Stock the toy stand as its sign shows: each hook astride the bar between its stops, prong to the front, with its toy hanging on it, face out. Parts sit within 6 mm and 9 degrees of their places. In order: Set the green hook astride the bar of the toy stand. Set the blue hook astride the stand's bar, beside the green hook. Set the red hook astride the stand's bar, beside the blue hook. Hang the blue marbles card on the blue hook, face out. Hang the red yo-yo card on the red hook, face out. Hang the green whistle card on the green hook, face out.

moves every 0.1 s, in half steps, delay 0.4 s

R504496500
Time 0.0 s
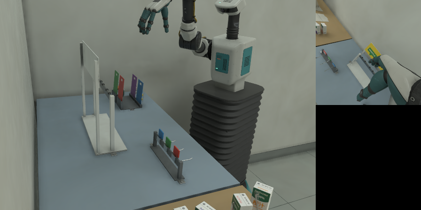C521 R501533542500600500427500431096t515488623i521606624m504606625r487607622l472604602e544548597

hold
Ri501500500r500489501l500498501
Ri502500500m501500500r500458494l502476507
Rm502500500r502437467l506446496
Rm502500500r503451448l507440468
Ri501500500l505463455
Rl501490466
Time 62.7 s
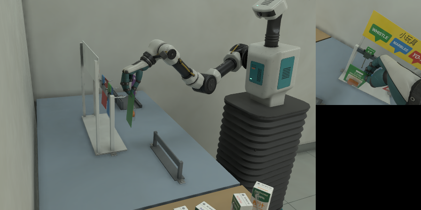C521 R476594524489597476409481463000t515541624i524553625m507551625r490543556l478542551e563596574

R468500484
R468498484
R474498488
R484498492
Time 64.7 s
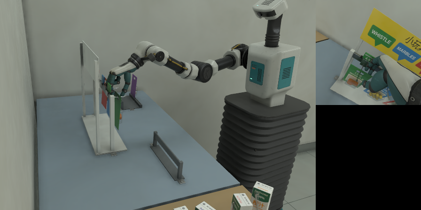C521 R464595519486596476411477460030t515521624i524571626m506561623r490541560l478540554e557582576

Rm500529503
Ri500504501m500530503r500499501
Rm500531503r500499501
Rm500532502
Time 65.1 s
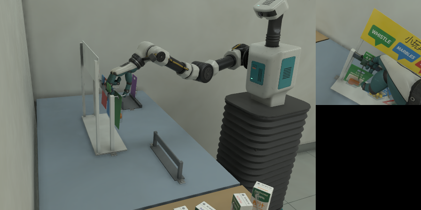C521 R464595519486596476411477460037t514518624i524575625m506565622r490541564l479539559e557583576

R492494498500500500500i500502500m500533501
R494484498498500504500i500501500m500534501
R500468502498498506500m500534500
R506448504498498506500i500499500m500532500
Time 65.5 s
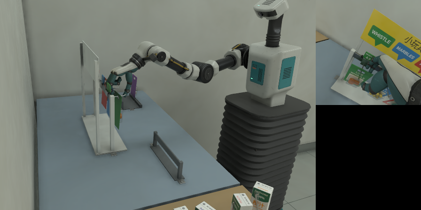C521 R465595519486596476411477460040t514518624i523577625m506568623r490541565l479539559e557583576

R512442518
R516448540i500498500m500514500
R519458570500498498500m500485501
R519468596498498496500m500475501
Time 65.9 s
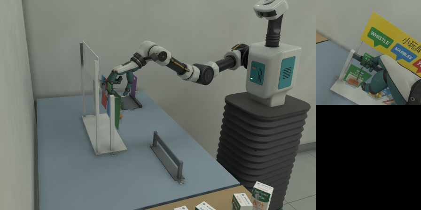C521 R465593519483595474412474460045t514518624i523578625m506577625r490540566l479539559e558586576

R517480612m500478500
R513488618m500489499
R511496620502500496500
R511498620m500498500
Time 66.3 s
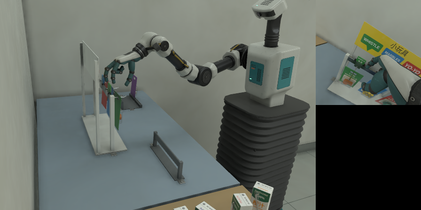C521 R467583526482595474413473460055t514518624i523577625m506599626r490540566l479539559e557588577

R513498620502500496500
R515498620502500498500
R515498614504500498500
R513500602
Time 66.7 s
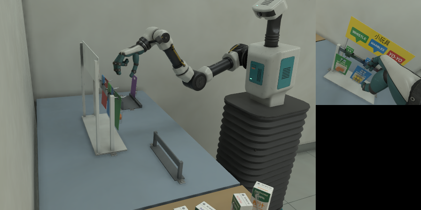C521 R469581549484595473412474460044t514518624i523576625m506577625r490540566l479539559e552597588

R511498580502500498500
R509498558
R508496534
R504496514
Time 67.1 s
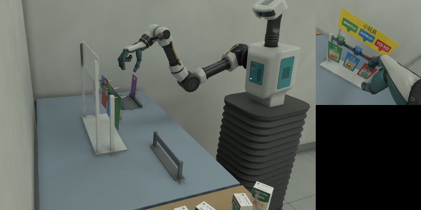C521 R472581573485596474412476460043t515518624i523576625m506576626r490540566l479539559e548604605

hold
hold
hold
R504496500
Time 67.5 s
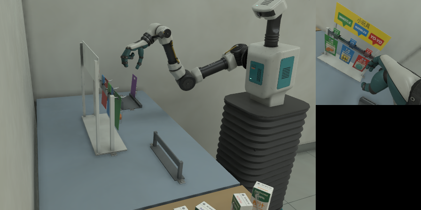C521 R473582586486596475412477460043t515518624i523576625m506576626r490540566l479539559e546606618

hold
hold
hold
hold
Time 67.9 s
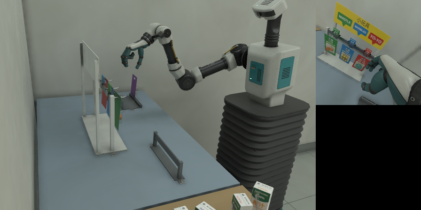C521 R473582586486596475411477460043t515518624i523576625m506576626r490540566l479539559e546606618

hold
hold
hold
hold
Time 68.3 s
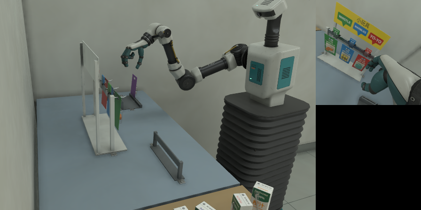C521 R473582587486596475411477460043t515518624i523576625m506576626r490540566l479539559e546606619

hold
hold
hold
hold
